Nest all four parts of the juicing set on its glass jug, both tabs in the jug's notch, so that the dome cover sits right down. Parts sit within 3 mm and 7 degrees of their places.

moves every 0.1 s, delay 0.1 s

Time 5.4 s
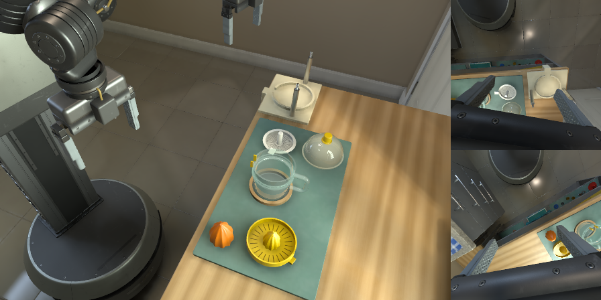C549 R447616351500600500563500577110e381523344 L510624457500600500564500577110e473541506

hold
B505500500
B519500500
B534500500
B543500501
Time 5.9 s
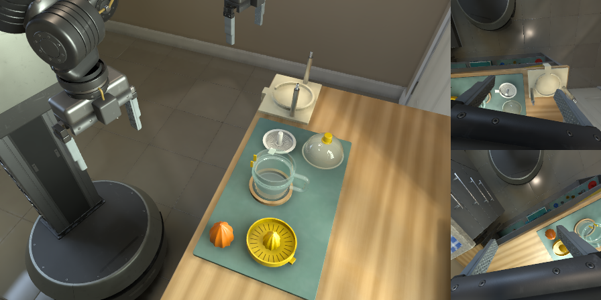C549 R449615349501600500563500577110e383523342 L513623454501600499564500577110e476541504

B542500501
B532500500
B515500500
hold
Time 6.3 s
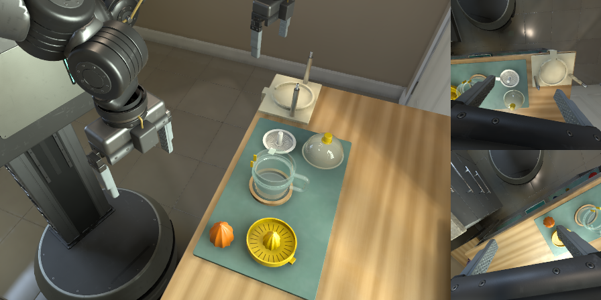C549 R464617338499600501563500577110e396524331 L527624443499600500564500577110e488541494

hold
hold
hold
hold
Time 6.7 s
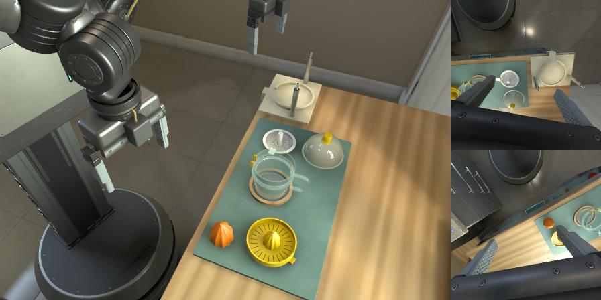C549 R462616339500600500563500577110e396523331 L525623444500600500563500577110e488541494

hold
hold
hold
L500500500
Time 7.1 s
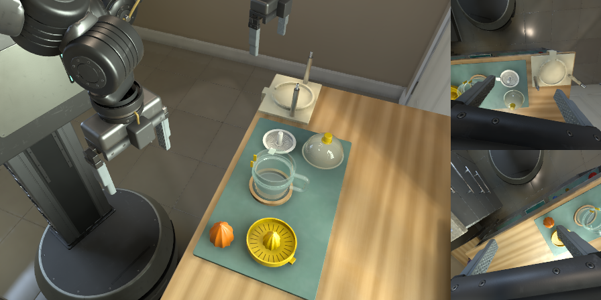C549 R462616339500600500563500577110e396523331 L525624444500600500563500577110e489541494

R501501499 L501501501499499500500
L501500504
L501499508498498500500
L501498510497497500500e495504512
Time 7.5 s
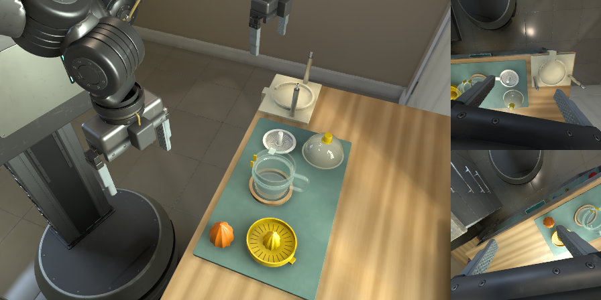C549 R462616339500600500563500577110e396523331 L526624445500600499563501578110e488542495

L502500512496496500500e493505515
L502501513495495500500e492507518
L502502515495495501500e492511521
L501503516494494501500e492513522
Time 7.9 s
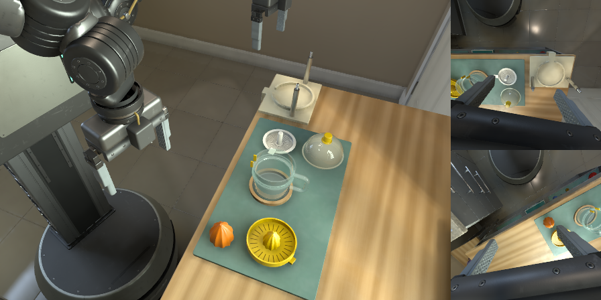C549 R462616339500600500563500577110e396523331 L527624450500600492558506582110e486544501

L501505516493494501500e492516524
L500506516492494502500e492519525
L499509515492495502500e493522525
L499511513491495502500e493525525
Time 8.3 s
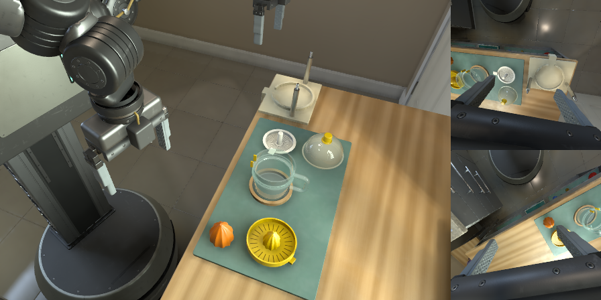C549 R462616339500600500563500577110e396523331 L527626457499598482550516585110e482551511

L499513510490496503500
L499516507490496504500
L498518502490497504500
L497519498489498504500e500536517
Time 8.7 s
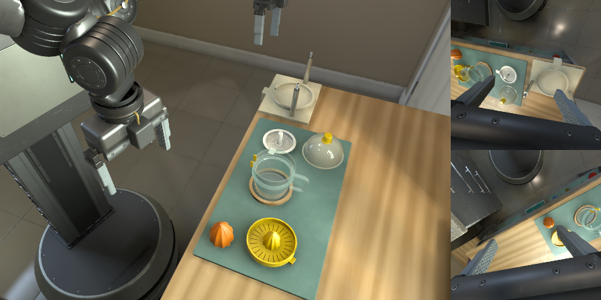C549 R462616339500600500563500577110e396523331 L526632461496595468544531584110e480562521

L497519493489500504500e503538514
L497520487488501505500e507540510
L498520482489502505500e510538505
L498519476489504504500e513537500
